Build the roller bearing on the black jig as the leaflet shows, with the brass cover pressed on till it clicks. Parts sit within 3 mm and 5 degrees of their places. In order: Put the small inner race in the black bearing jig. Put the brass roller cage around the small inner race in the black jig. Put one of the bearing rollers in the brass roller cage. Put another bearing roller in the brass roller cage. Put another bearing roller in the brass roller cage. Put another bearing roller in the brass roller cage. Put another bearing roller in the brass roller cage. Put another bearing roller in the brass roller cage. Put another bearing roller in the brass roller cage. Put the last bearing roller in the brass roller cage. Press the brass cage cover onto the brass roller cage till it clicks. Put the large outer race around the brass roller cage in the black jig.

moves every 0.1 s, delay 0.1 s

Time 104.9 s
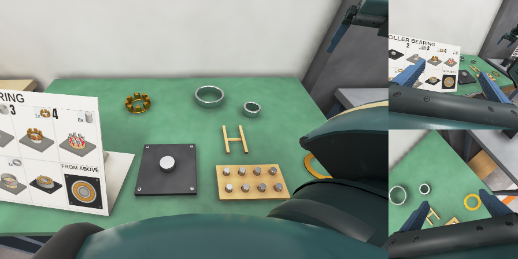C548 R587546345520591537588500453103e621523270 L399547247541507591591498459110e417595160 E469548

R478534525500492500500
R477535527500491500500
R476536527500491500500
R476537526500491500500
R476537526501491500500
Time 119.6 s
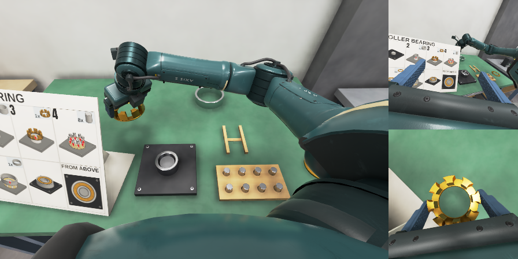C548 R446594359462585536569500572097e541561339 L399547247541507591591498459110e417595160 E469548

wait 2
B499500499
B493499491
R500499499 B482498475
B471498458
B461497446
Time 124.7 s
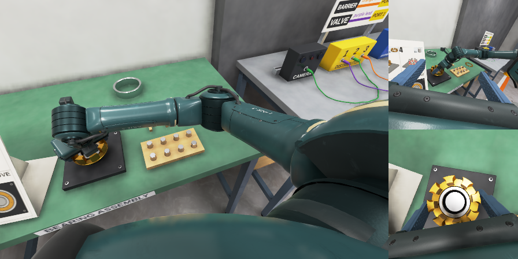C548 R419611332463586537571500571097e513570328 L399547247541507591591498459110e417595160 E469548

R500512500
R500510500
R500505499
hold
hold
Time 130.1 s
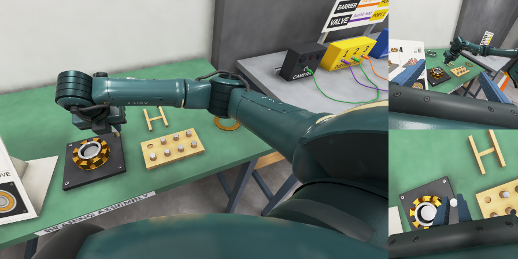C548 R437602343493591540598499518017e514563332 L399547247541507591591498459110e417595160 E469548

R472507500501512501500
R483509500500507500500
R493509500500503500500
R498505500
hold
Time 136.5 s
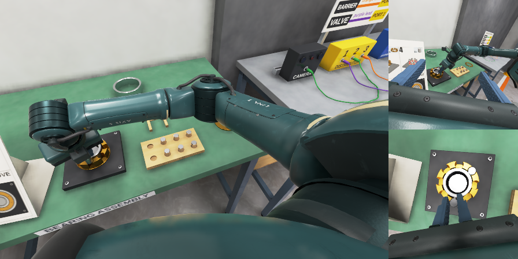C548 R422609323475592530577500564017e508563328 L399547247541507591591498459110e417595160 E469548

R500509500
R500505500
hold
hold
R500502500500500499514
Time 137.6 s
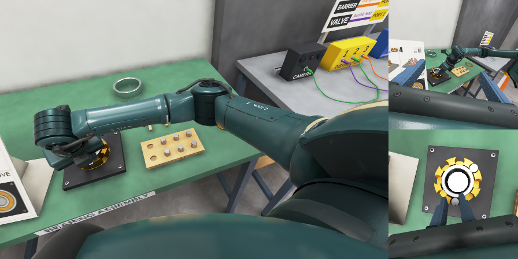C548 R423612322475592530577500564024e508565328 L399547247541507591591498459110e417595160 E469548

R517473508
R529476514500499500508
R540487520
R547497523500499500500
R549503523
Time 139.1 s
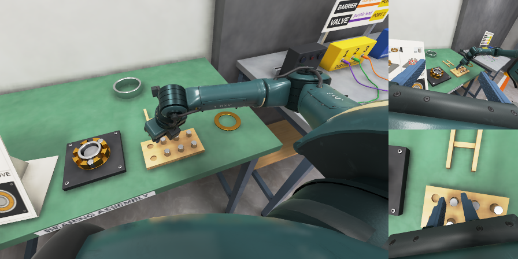C548 R472616346473592530575500567032e562563336 L399547247541507591591498459110e417595160 E469548

hold
R500500500500500500500
hold
R500500500500500500477
hold
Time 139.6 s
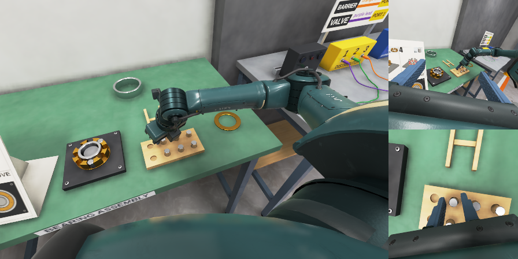C548 R472617346473591530574500567030e562564336 L399547247541507591591498459110e417595160 E469548

R500500500
hold
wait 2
R500495500
R500487500
R493477500
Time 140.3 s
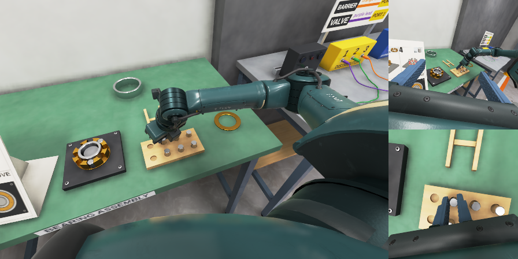C548 R472617346473591530574500567017e562564336 L399547247541507591591498459110e417595160 E469548

R480467499
R466468498
R454478497500499500500e453491507
R447489496500498500500
R444495496
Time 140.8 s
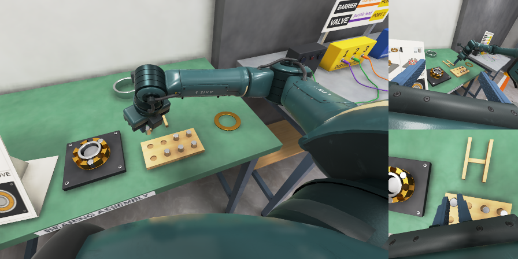C548 R459603345473592530574500568017e548559339 L399547247541507591591498459110e417595160 E469548

R444498496500499501500
R444500496500498501500
R445502496
R446505496501499500500
R456508497501499501500
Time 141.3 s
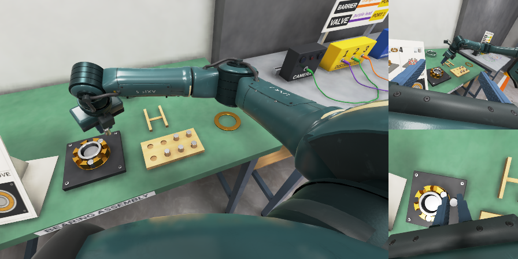C548 R428602343472592528572500570017e518558335 L399547247541507591591498459110e417595160 E469548

R473511498501499501500
R488511500
R496506501
hold
hold
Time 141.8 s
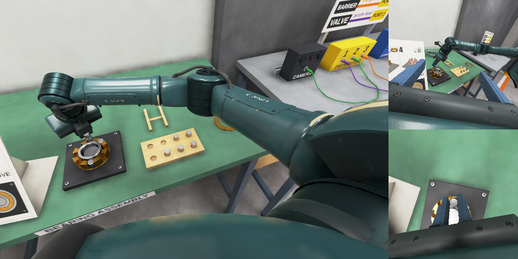C548 R415606342472592529571500570017e506558328 L399547247541507591591498459110e417595160 E469548

R500501499
R499502499
R499507499
R500511500
R500513500
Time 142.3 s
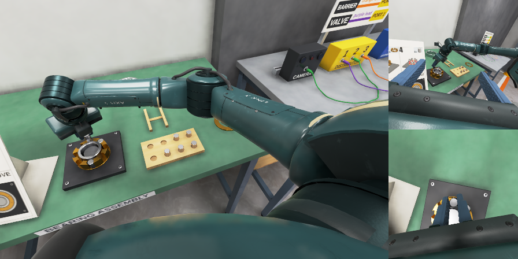C548 R415608342472591529571500570017e506559328 L399547247541507591591498459110e417595160 E469548

R500512500
R500507500
hold
hold
R500500500500500500515
R500500500500500500507
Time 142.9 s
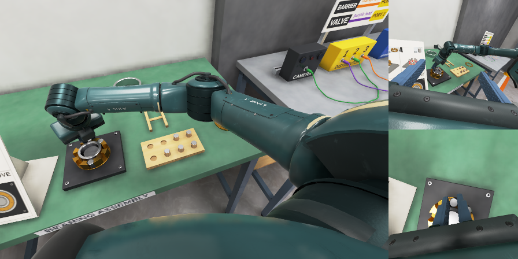C548 R415612342472591529571500570017e506561327 L399547247541507591591498459110e417595160 E469548

hold
hold
R500499500
R500493500
R502485500
R511477499
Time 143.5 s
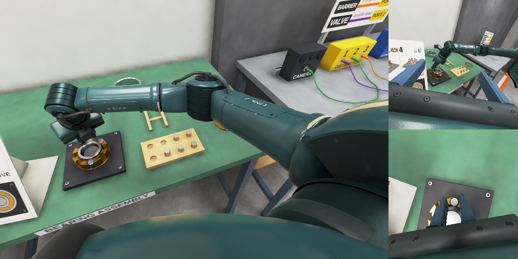C548 R415611342472591529571500571024e506561328 L399547247541507591591498459110e417595160 E469548

R521472497500499500508
R535480496
R546491495499499499500
R551499494499498499500
R552502494
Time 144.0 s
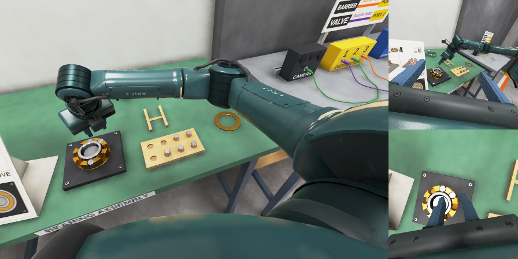C548 R429601340471591528570500571032e519558335 L399547247541507591591498459110e417595160 E469548

R551505493499499499500
R551506493499499499500
R551507494499499499500
R551508494499499499500
R550512494499498499500
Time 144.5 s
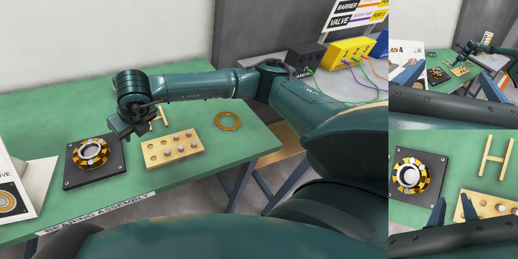C548 R454602337471592527568500573032e546560339 L399547247541507591591498459110e417595160 E469548

R546517494
R531525495
R515529498
R505524500
R502515500
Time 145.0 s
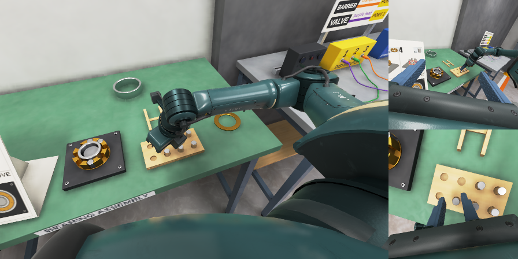C548 R476613334471592526567500574032e565563335 L399547247541507591591498459110e417595160 E468548

R500507499
hold
hold
hold
R500500500500500500477
hold
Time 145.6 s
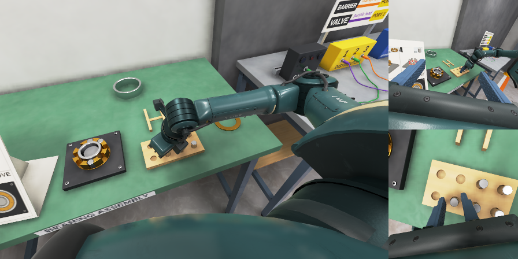C548 R476617334471592526567500574032e566565335 L399547247541507591591498459110e417595160 E469548

hold
hold
hold
hold
R500496501
R500489501e500492503
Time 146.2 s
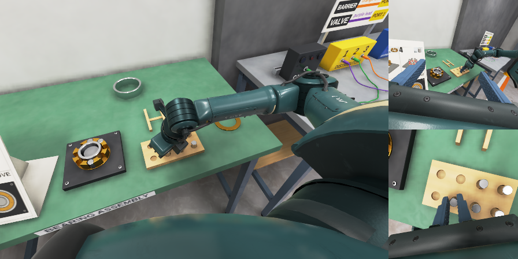C548 R476617334471592526567500574017e566565335 L399547247541507591591498459110e417595160 E469548

R495479500500499500500
R488468498
R476468496500498500500
R463476495500497500500
R454486494500496500500
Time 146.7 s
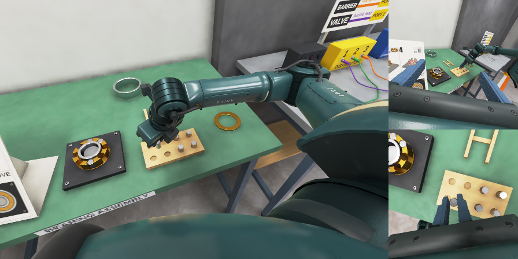C548 R471605334471592525565500576017e560560338 L399547247541507591591498459110e417595160 E469548

R450493493500496500500
R450498493500496501500
R450500493500495501500e453498496
R451502494501495501500
R453504494501496500500
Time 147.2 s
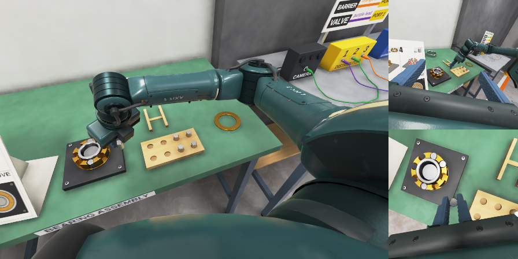C548 R442601330469592522558500581017e533560338 L399547247541507591591498459110e417595160 E469548

R463508495500497500500
R478510497500498501500
R491509499
R497505500
hold
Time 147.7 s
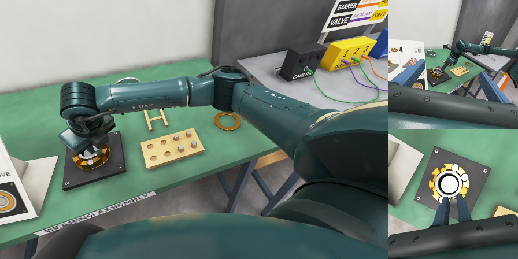C548 R428606328468592521555500583017e519561334 L399547247541507591591498459110e417595160 E469548

hold
hold
R501501501
R501502500
R501507500
R501512500
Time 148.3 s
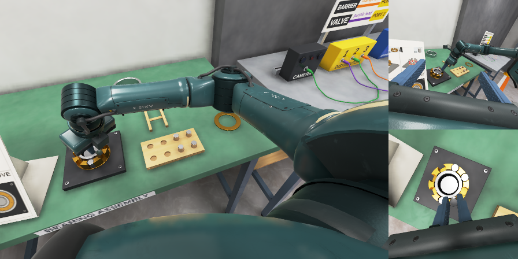C548 R428606328468592521555500583017e519561334 L399547247541507591591498459110e417595160 E469548

R501515500
R500514500
R500509500
hold
hold
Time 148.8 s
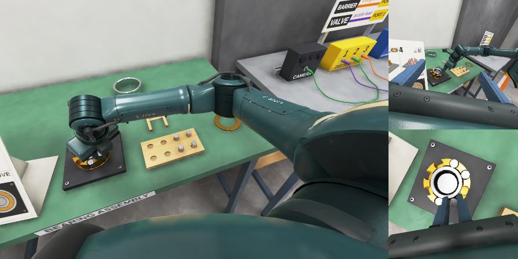C548 R428612328467592521555500583016e520564333 L399547247541507591591498459110e417595160 E469548

R500501500500500500515
R500501500500500500508
hold
hold
R500497501
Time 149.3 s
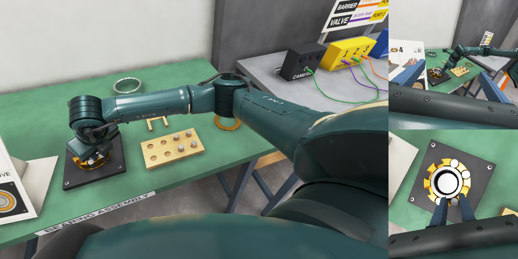C548 R428612328467592521555500583025e520564333 L399547247541507591591498459110e417595160 E469548

R500488501
R506478503
R519472508500501500500
R533476514500502500508
R544487518500503500500
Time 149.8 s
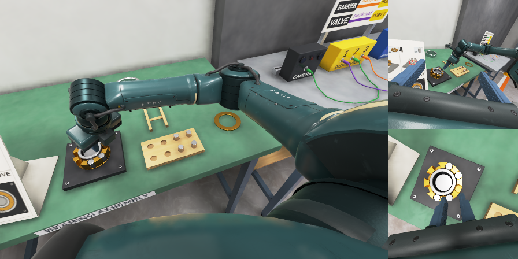C548 R434603330467592522556500583025e523560336 L399547247541507591591498459110e417595160 E469548

R550498521500503500500
R552503521500503500500
R551505521500503499500
R551506521500503499500
R551509521500503500500
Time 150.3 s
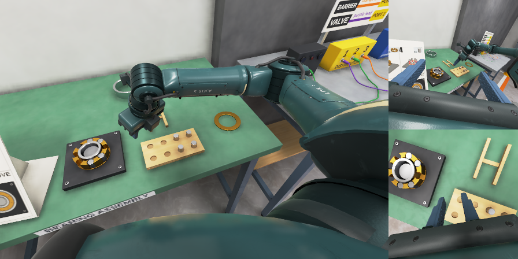C548 R461602341469592524561500580032e550559339 L399547247541507591591498459110e417595160 E469548

R550512521500503500500e552493490
R541519517500503500500
R526528511
R513530505
R505522502
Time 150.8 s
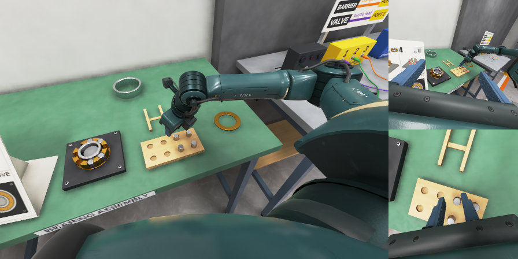C548 R482613350469592525564500577032e573558334 L399547247541507591591498459110e417595160 E469548

R501512501
hold
hold
hold
R500500499500500500477
hold
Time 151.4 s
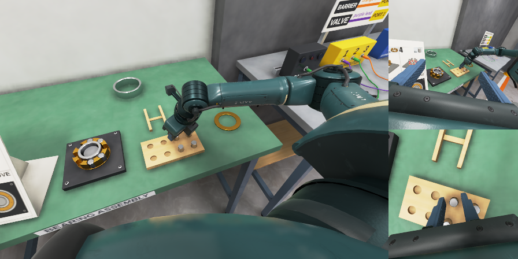C548 R482617350469592525564500577032e574560333 L399547247541507591591498459110e417595160 E469548

R500500500
hold
hold
hold
R500496500
R500488500
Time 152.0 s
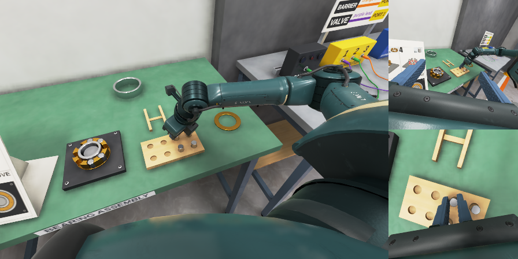C548 R482617350469592525564500577017e574560333 L399547247541507591591498459110e417595160 E469548

R494478499
R484469498500499500500
R471469495500498500500
R459477492500497500500
R452486491500496500500
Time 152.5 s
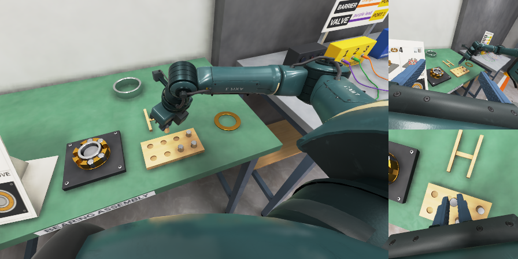C548 R473604348469592525563500578017e568558336 L399547247541507591591498459110e417595160 E469548

R450492491500496500500e450499508
R449495490500496500500e450497505
R449498490501496500500
R448500490501495500500
R448500491500495501500
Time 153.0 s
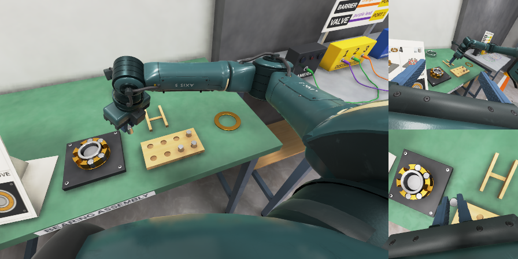C548 R448601344468592523557500582017e541557340 L399547247541507591591498459110e417595160 E469548

R449500491500496501500
R449502490500496501500
R449504490501496501500
R452506491501496501500
R462508494500497500500
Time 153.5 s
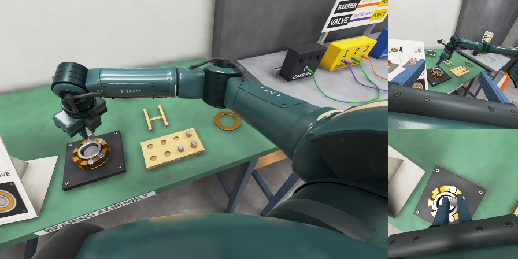C548 R420602338466592520550500587017e514557333 L399547247541507591591498459110e417595160 E469548

R477511497500498500500
R489510499
hold
R500501500
hold
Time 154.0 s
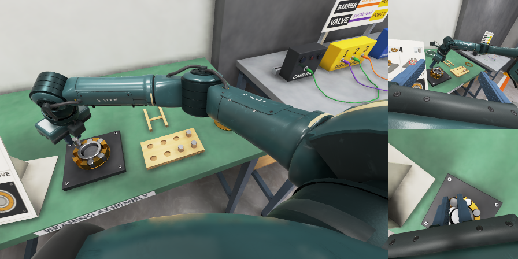C548 R409606336465592519547500588017e503557327 L399547247541507591591498459110e417595160 E469548

hold
R500501500
R500502499
R500507499
R500511499
R500513500
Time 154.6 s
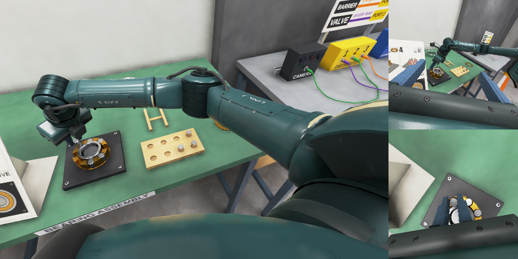C548 R409608336465592519547500588017e503558327 L399547247541507591591498459110e417595160 E469548

R500513500
R500508500
hold
hold
hold
R500500500500500500514
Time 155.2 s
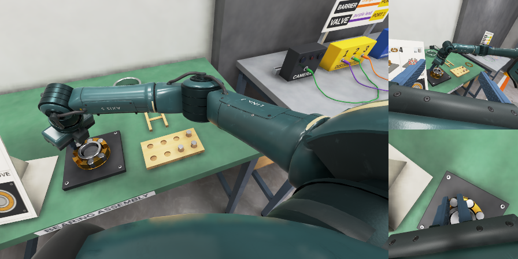C548 R409612336465592519547500588017e503560326 L399547247541507591591498459110e417595160 E469548

R500500500500500500507
hold
hold
R500499500
R500493500
R502484500
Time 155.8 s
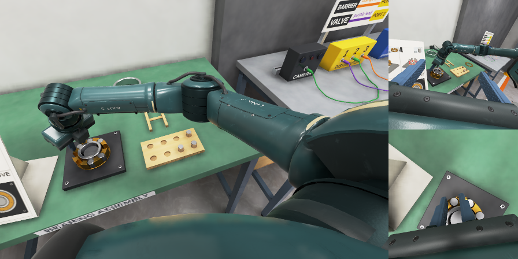C548 R409612336465592519547500588024e503560326 L399547247541507591591498459110e417595160 E469548

R512475501
R525472501500500500508
R539480501
R549491501499501500500
R553499502
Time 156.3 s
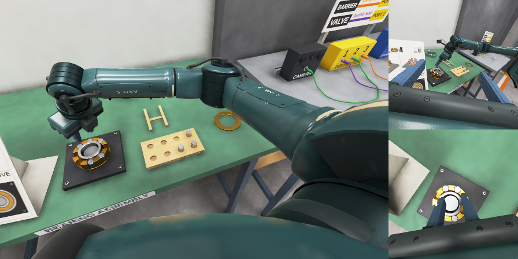C548 R419601336465592519547500588032e513556333 L399547247541507591591498459110e417595160 E469548

R554502502
R554503501500501499500
R554504501
R554505501
R554506501499501499500
